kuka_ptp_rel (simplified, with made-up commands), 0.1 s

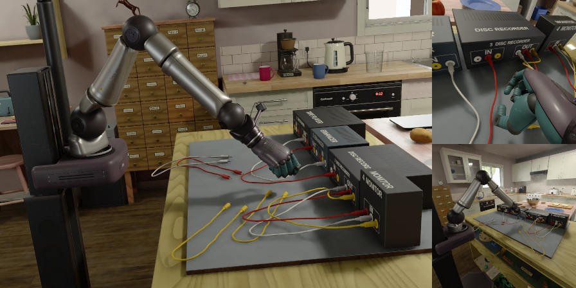R joints 27 41 5 93 44 7 -16, 650 -194 58, 26 32 -91, 74 -68 -2, 11, tips 18 28 107, 18 66 108, 6 43 74, -10 40 66, -21 40 59. Torso joints 707. Base. Camera 419 -1499 547, 3 96 -28, 100 -5 -8

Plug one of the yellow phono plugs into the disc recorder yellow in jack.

PTP_REL {A1 4.16, A2 1.40, A3 2.70, A4 -1.87, A5 -2.20, A6 3.19, A7 -3.11}
GRIP(11.4)
